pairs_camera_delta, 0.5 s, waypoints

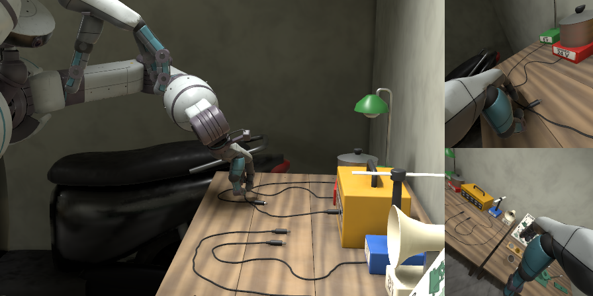R -173 -106 1061, 0 98 22, 100 0 1, 119, tips 21 -14 152, 30 130 154, 6 130 155. L 64 129 1838, 17 97 16, -35 21 -91, 12, tips 25 -35 133, 26 -81 135, 9 -55 93. Base. Camera 558, 0 -98 -22

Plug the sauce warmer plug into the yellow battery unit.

R: position x=+0 y=+0 z=+0 | L: position x=+15 y=+5 z=-4 rotation rx=+0.0 ry=+0.0 rz=+0.1 grip=-1 thumb thumb_x=+0 thumb_y=+0 thumb_z=+0 index index_x=+0 index_y=+0 index_z=+0 middle middle_x=+0 middle_y=+0 middle_z=+0 | base forward=+0 left=+0 turn_left=+0.0
